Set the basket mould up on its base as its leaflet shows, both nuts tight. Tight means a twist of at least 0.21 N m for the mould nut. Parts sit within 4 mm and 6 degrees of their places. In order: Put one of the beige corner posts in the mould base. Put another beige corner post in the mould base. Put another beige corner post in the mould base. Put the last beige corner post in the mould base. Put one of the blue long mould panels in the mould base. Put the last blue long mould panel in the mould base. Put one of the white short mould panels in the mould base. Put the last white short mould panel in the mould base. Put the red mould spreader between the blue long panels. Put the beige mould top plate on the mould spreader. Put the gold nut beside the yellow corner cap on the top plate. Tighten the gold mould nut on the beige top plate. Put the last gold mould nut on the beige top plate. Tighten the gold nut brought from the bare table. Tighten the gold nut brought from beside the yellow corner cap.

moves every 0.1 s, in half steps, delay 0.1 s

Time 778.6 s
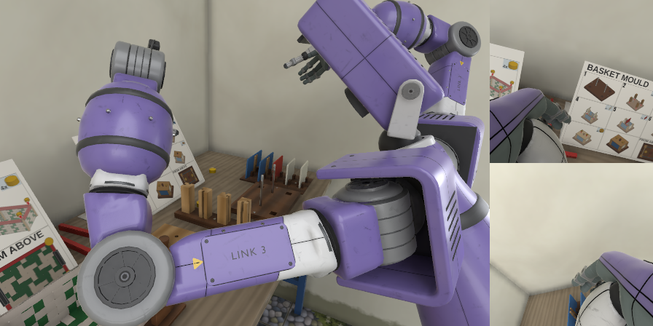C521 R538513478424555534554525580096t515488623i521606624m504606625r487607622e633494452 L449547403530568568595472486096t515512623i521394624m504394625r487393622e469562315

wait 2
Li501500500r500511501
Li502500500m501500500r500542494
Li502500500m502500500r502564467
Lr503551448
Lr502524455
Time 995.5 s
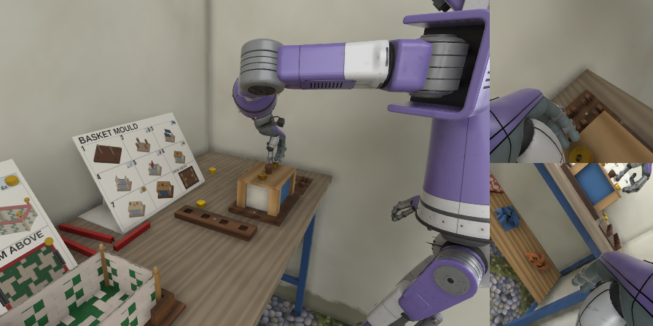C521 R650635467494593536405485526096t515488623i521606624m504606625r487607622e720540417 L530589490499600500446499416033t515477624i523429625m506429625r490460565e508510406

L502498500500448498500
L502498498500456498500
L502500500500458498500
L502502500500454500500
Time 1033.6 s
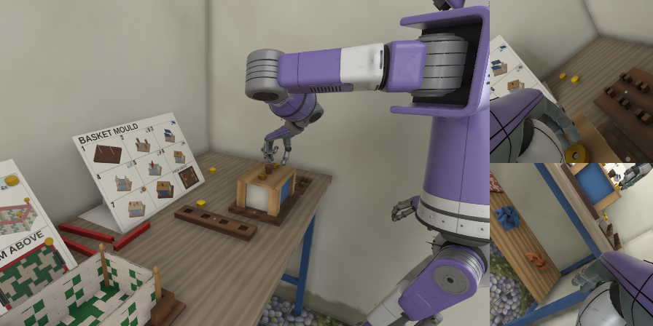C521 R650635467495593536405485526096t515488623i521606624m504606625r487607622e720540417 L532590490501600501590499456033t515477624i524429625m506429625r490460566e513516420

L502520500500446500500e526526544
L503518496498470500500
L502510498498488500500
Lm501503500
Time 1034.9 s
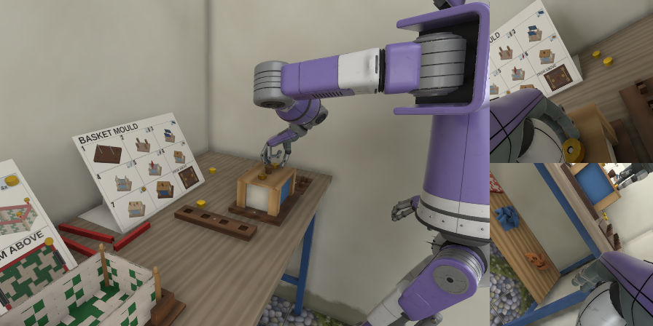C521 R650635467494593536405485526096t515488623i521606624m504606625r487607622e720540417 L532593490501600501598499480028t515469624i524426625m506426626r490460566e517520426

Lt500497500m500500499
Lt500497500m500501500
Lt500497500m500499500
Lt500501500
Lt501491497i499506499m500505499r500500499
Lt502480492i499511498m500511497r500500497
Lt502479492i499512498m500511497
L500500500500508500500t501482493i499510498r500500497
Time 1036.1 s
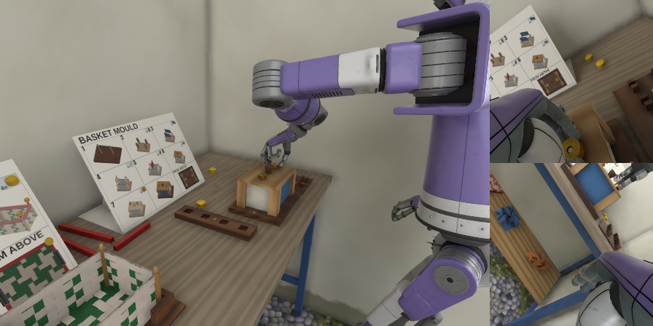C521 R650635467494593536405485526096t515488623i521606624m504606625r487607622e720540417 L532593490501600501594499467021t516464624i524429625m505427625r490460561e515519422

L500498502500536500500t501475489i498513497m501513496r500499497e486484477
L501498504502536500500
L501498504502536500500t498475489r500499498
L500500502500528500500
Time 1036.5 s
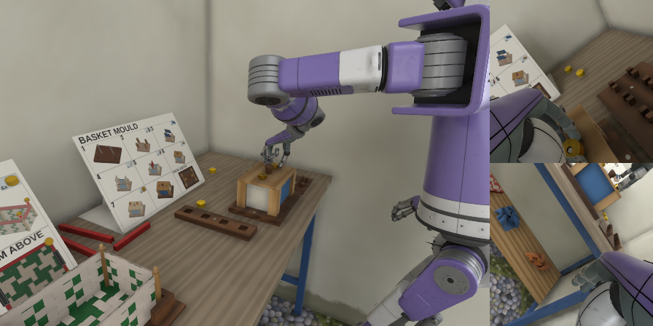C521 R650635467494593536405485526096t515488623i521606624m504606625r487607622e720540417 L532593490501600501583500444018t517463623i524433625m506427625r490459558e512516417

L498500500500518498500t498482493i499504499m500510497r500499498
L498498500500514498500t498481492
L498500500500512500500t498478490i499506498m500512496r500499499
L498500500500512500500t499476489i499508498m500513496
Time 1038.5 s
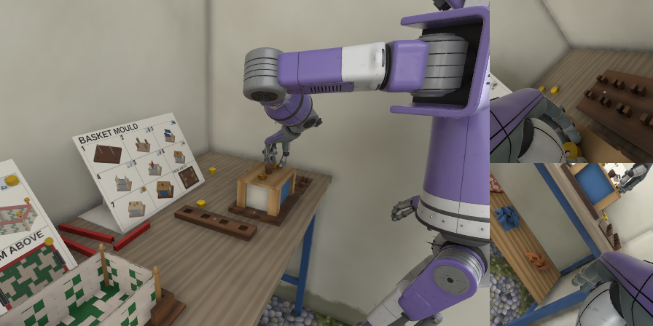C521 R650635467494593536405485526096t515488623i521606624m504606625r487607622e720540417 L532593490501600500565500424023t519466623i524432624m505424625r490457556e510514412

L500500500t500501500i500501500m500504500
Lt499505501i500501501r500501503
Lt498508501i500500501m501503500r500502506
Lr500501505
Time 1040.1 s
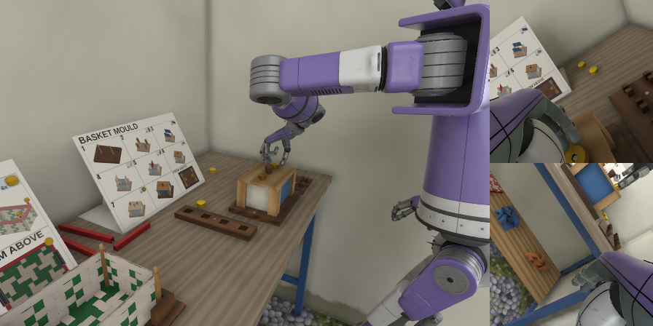C521 R650635467495593536405485526096t515488623i521606624m504606625r487607622e720540417 L530592491500600501596500472031t516476624i524430625m506430625r490460564e516519424

L498506500500488502500
Lr500500501
L500500500
Lt500499500m500501500
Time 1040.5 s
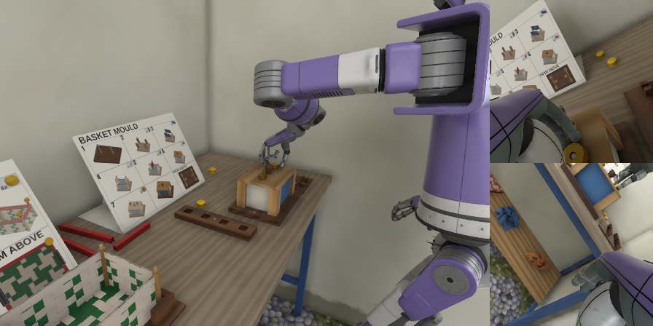C521 R650635467494593536405485526096t515488623i521606624m504606625r487607622e720540417 L530593490500600500598500481032t515477624i524430625m506430625r490460566e517519426

Lt500496500i500503500m500504500
hold
Li500503500m500504500
Lt500502500i500503500m500504500
Li500503500m500504500
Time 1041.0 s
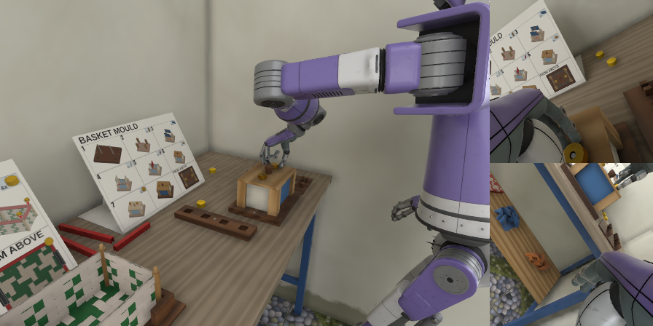C521 R650635467494593536405485526096t515488623i521606624m504606625r487607622e720540417 L530593490500600500598500481026t515475624i524433625m506435625r490460566e517519426

Li500503500m500504500
Li500503500m500499500
Li500503500
Li500504500
Lt501490498i499503499m500505498r500500499
Lt502479495i498508497m500511496r500500497
Lt502475493i498511496m500512496
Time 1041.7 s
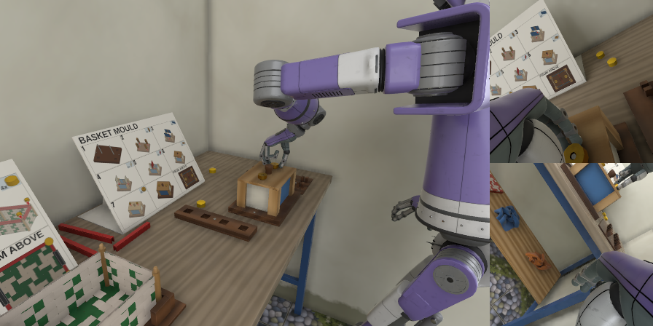C521 R650635467494593536405485526096t515488623i521606624m504606625r487607622e720540417 L530593490500600500598501481025t515476624i524437625m506436625r490460566e517519426

Lt502482495i499509497m500509497r500500497
Lt502482495i499510497r500500497
L500500500500508500500m499509497
L500500500500518500500r500500497
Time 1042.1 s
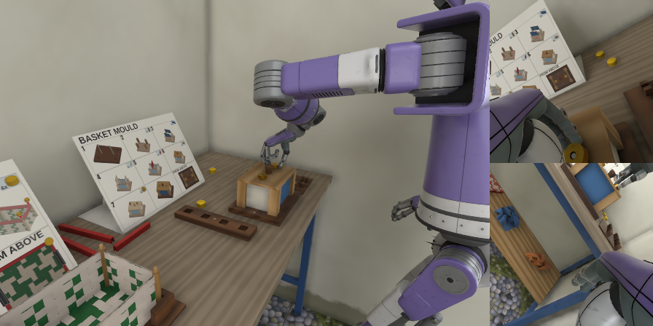C521 R650635467494593536405485526096t515488623i521606624m504606625r487607622e720540417 L530593490500600500598500481021t515473624i524437625m506437625r490460562e517519426

L500500500500528500500
L500500500500532500500r500499497
L502500500500534500500t500478493i498512496m500509496
L502500502500536500500t499475492i498513496m500510496r500499498e486484477
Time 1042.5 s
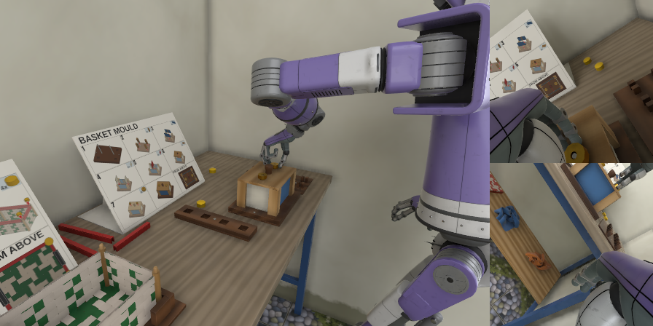C521 R650635467494593536405485526096t515488623i521606624m504606625r487607622e720540417 L529593490499600500593501462021t518473624i524436625m505439624r490459558e514518421

L502500502500536500500t498473490i498515495m500511495r500499498
L502498502500536498500
L502498502500528498500t496474490r500499499
L502498502500520500500t495475491
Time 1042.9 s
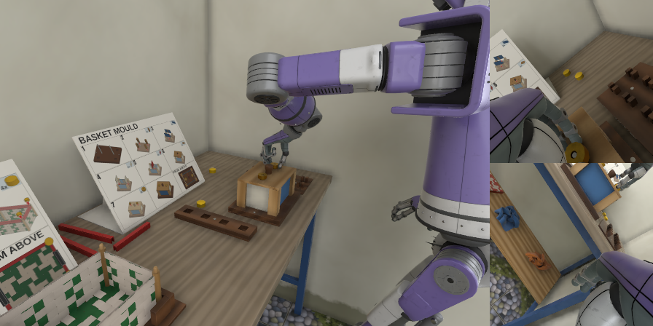C521 R650635467494593536405485526096t515488623i521606624m504606625r487607622e720540417 L530593490499600500582500443019t520472624i524436625m505440624r490458556e512516417

L502500502502514500500
L502500502502514500500
L504498503500514498500t493475491
L503498505500514500500
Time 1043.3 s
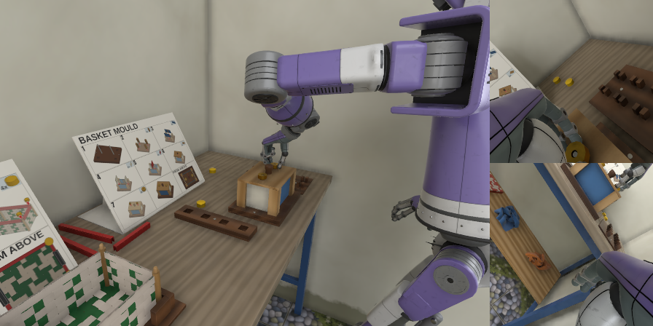C521 R650635467494593536405485526096t515488623i521606624m504606625r487607622e720540417 L529593490499600501575501434018t520472624i524436625m504441624r490457556e511515414

L500500500500500500500
Lt491475490m501509496
hold
hold
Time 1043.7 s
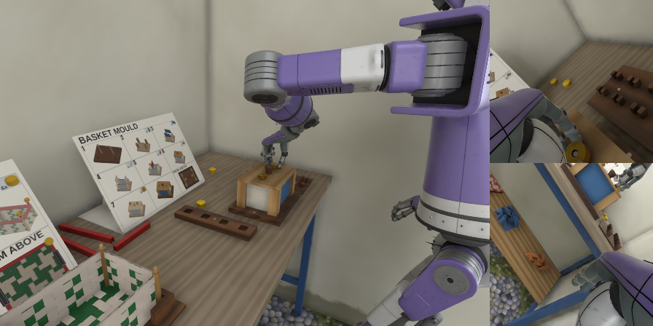C521 R650635467494593536405485526096t515488623i521606624m504606625r487607622e720540417 L529593490499600500574501433018t520472624i524436625m505441624r490457556e511515414

hold
Lt493476492m501509496
Lt495488497i499507498m501504498
Lt501500500i500499500m499500500
Lt500501500m500499500
Lt500501500i500499500m500498500
Lt499502500i500498500m500497500
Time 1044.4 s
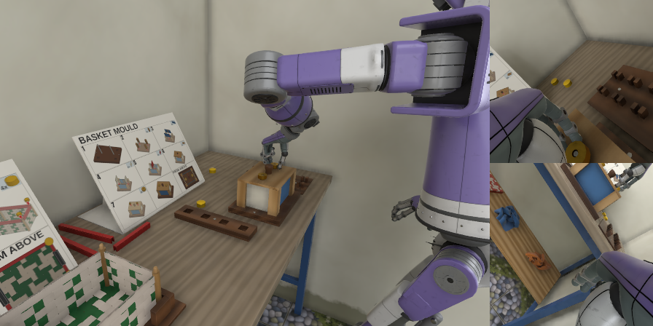C521 R650635467494593536405485526096t515488623i521606624m504606625r487607622e720540417 L529593490500600500574501433022t520474624i525434626m504440624r490457556e511515414

Lt499503500i500497500m500497500
Lt497505500i499495500m501491501r500501504
Lt497503500m501490501r500501505
Lt497501500m502493500r500501506
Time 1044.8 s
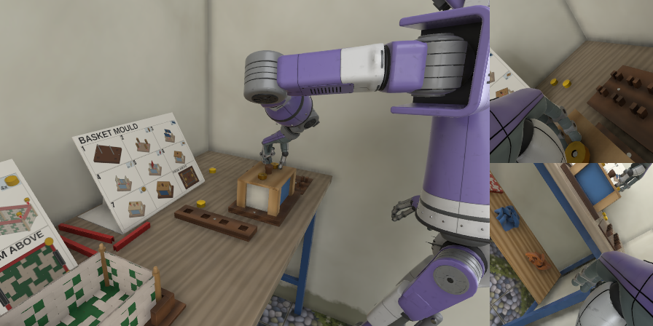C521 R650635467494593536405485526096t515488623i521606624m504606625r487607622e720540417 L529593490500600500574501433032t518478624i524430626m505433625r490458558e511515414

Lt498499500m501498500r500501506
Lt498499500r500501505
hold
hold
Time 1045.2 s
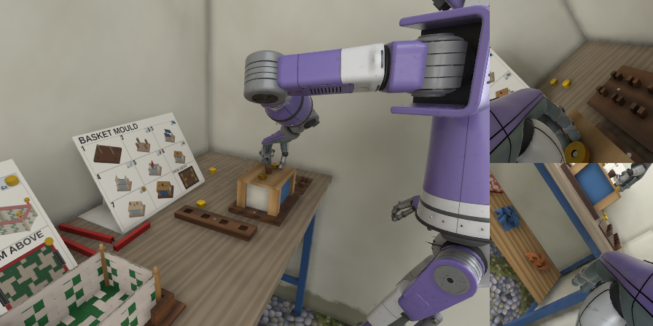C521 R650635467494593536405485526096t515488623i521606624m504606625r487607622e720540417 L529593490500600500574501433034t516478624i524428626m506428625r490459565e511515414

L500486500
L498470498500498500500
L493452484500488500500
L482448464500476500500
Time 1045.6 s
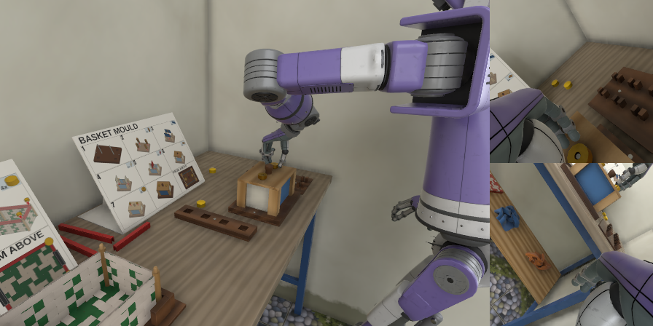C521 R650635467494593536405485526096t515488623i521606624m504606625r487607622e720540417 L529590490500600500574501433034t515478624i524428626m506428625r490459565e511514413

L468458433500458500500e487476459
L454476410498442500500e487486449
L452506406498440500500e491504451
L461530424498448500500e495518462
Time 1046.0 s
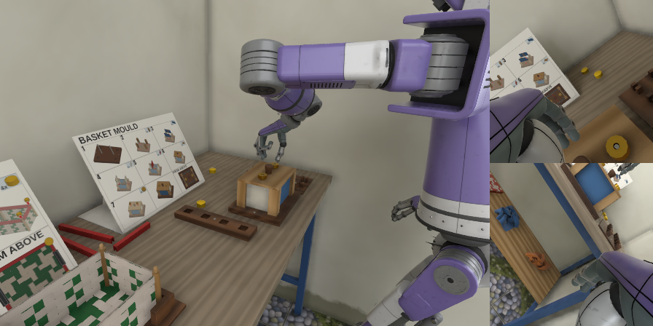C521 R650635467494593536405484526096t515488623i521606624m504606625r487607622e720540417 L522582475500600500592500460034t515477624i524428626m506428625r490459565e508510402

L475544449498464500500e500524480
L488540475500482500500e503520494
L495536493500494500500
L498530498
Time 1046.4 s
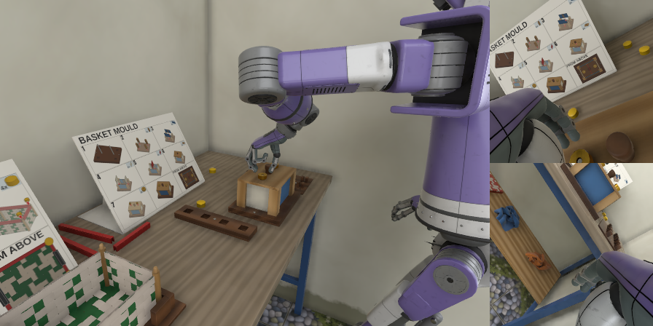C521 R650635467494593536405485526096t515488623i521606624m504606625r487607622e720540417 L518590466500600500598500481034t515477624i524428626m506428625r490459565e508514400

L500520500
hold
hold
hold
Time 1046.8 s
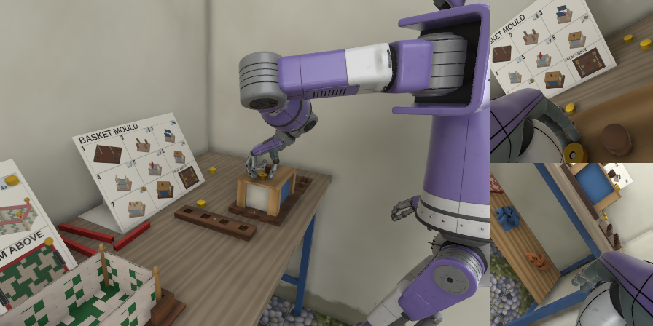C521 R650635467494593536405485526096t515488623i521606624m504606625r487607622e720540417 L518593466500600500598500481034t515477624i524428626m506428625r490459565e508516400

Lt500496500i500506500m500505500
hold
Lt500496500i500506500m500505500
Lt500501500i500506500m500505500
Li500506500m500505500
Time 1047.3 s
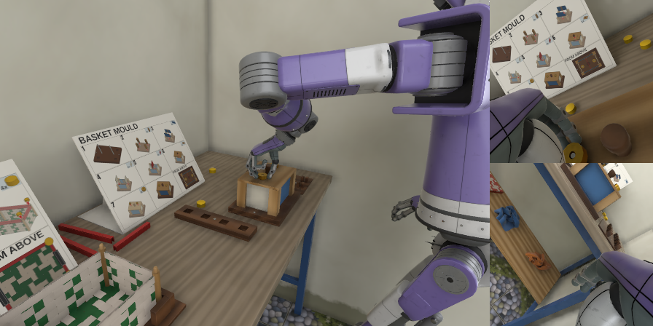C521 R650635467494593536405485526096t515488623i521606624m504606625r487607622e720540417 L518593466500600500598500481025t515475624i524435626m506434625r490459565e508516400

Li500501499m500502500
Lt501489498i499506498m500504498r500500499
Lt502477494i498511496m500509496r500500497
Lt503470490i498515495m500513494
Lt502480494i498512496m500509496r500500497
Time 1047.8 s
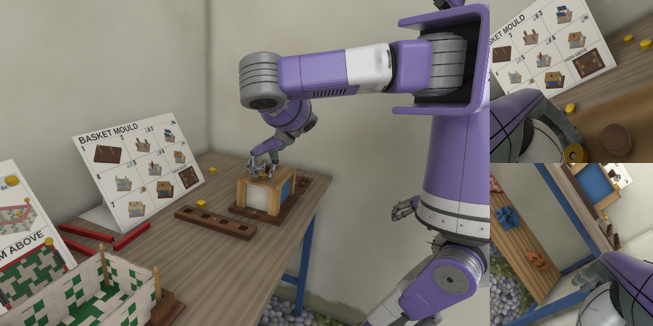C521 R650635467494593536405485526096t515488623i521606624m504606625r487607622e720540417 L518593466500600500598500481021t515473624i524436625m506436625r490459564e508516400

L500498500500506500500t502482494r500500497
L500498500500514500500
L502500500500524500500r500500497
L502498500500530500500
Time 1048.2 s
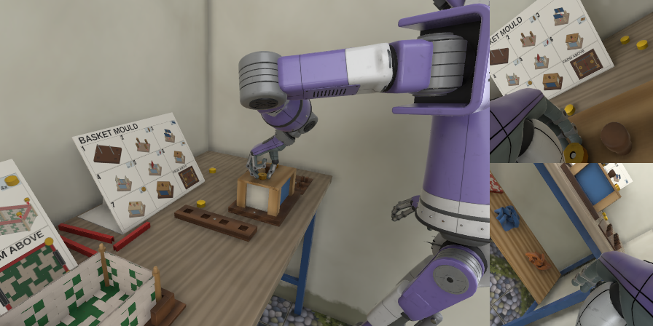C521 R650635467494593536405485526096t515488623i521606624m504606625r487607622e720540417 L517593466500600500597500475021t516473624i524436625m506437625r490459560e508515398

L502498500500534500500t501479494i498513496m499509496r500499497
L502498502500536500500t500476492i498515495m499510496e495486473
L502498502500532500500t499474491i498517494m500511495
L502498502500524500500t498474491r500499499
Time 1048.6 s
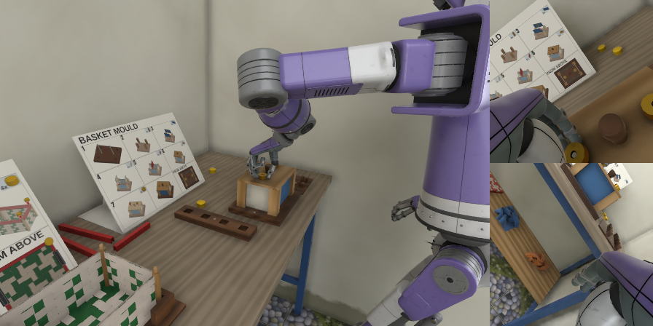C521 R650635467494593536405485526096t515488623i521606624m504606625r487607622e720540417 L517593466500600500590500456020t519472624i523435626m505438624r490459557e508514394

L502498502500516500500t497475491
L502498502500514498500t496475491r499499499
L502498502500512498500
L502498502502512500500
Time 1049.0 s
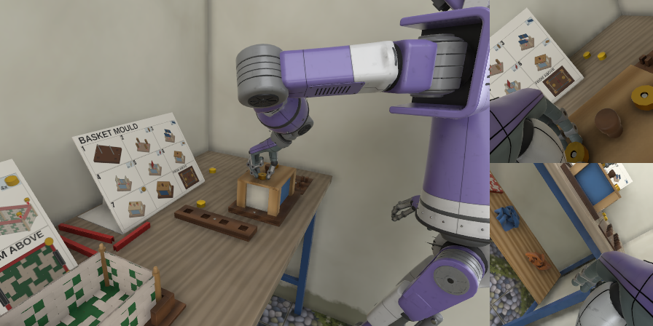C521 R650635467494593536405485526096t515488623i521606624m504606625r487607622e720540417 L517593465500600499583499444019t520471624i524436626m505438624r490457556e507512390

L504498503502514500500t494475491m500509496
L504498503500514500500
L503498505500514500500
L501498504500514500500
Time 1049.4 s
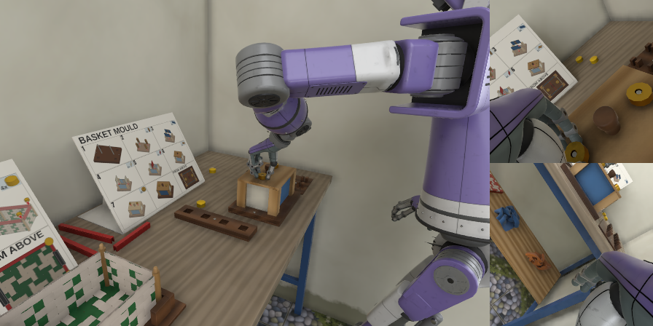C521 R650635467494593536405485526096t515488623i521606624m504606625r487607622e720540417 L517593465500600500578500437019t519471624i524436626m504439624r489457556e507512388

L502498502500514500500t493475490i497517494
L502498502500512500500
L500500500500498500500t492475490m502509496
hold
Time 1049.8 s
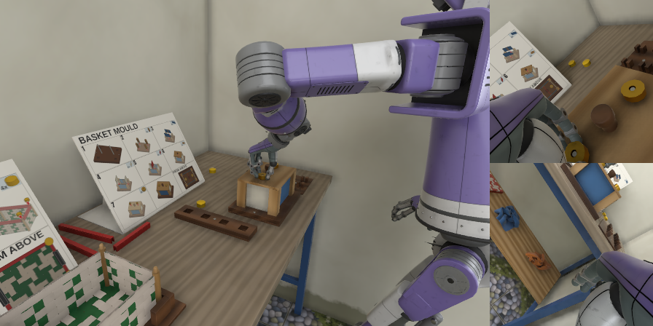C521 R650635467494593536405485526096t515488623i521606624m504606625r487607622e720540417 L517593465500600499573500432019t520471624i524436626m504439624r489457556e507512386

L502500502500496500500t491475490
L502500502
hold
L500500500500500500500
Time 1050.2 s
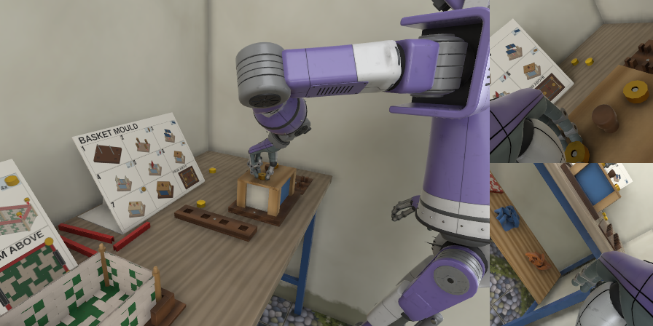C521 R650635467494593536405485526096t515488623i521606624m504606625r487607622e720540417 L517593465500600500576500435019t518472624i524436626m505439624r489457556e507512387

Lt491475490m501508497
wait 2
Lt496481494i498513496m500506497
Lt498493498i499505499m500502499
Lt500501500i500499500m500499500
Lt500501500
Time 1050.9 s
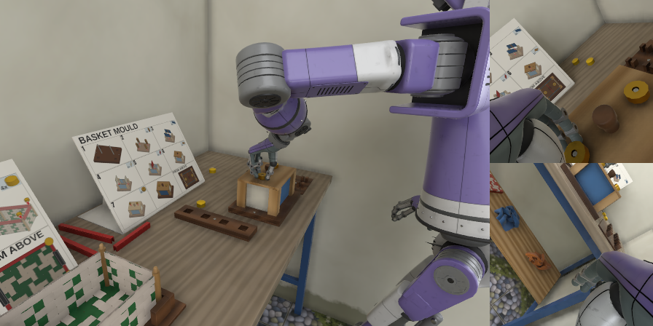C521 R650635467494593536405485526096t515488623i521606624m504606625r487607622e720540417 L517593465500600500576500435021t517473624i525435626m505438625r489457556e507512387

Lt500502500i500498500m500498500
Lt499502500i500498500m500498500
Lt499505500i499494500m500493500r500501502
Lt498504500m501492500r500501505
Lt499502500i499497499
